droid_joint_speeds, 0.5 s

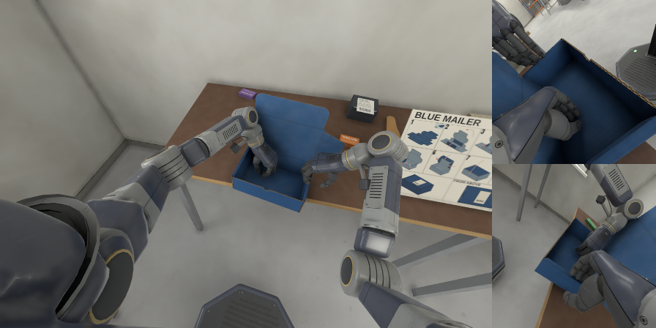R joints -2 38 4 72 37 -103 -75, 521 -90 874, 2 2 -100, 9 100 3, 33, tips 15 22 124, 21 70 124, 5 70 123, -12 73 122, -28 74 110. L joints 14 61 -63 36 82 -82 -88, 561 103 799, -1 13 -99, 21 97 13, 7, tips 15 -36 124, 21 -58 125, 4 -58 125, -13 -58 122, -27 -60 109. Torso joints 583. Base. Camera 98 23 1438, 60 18 -78, 30 -96 0

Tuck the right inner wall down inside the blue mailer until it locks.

[-0.01, 0.10, 0.00, 0.12, 0.02, -0.17, 0.13, 0.61, 0.000, 0.000, 0.000, 0.000, 0.002, 0.002, -0.002, 0.005, 0.004, 0.000, 0.000, 0.000, 0.000, 0.000, 0.000, 0.02, -0.01, 0.00, 0.03, -0.01, 0.00, 0.01, 0.80, 0.000, 0.000, 0.000, 0.002, 0.001, 0.001, 0.000, 0.000, 0.000, 0.000, 0.000, 0.000, 0.000, 0.000, 0.000, -0.001, 0.000, 0.000, 0.000]
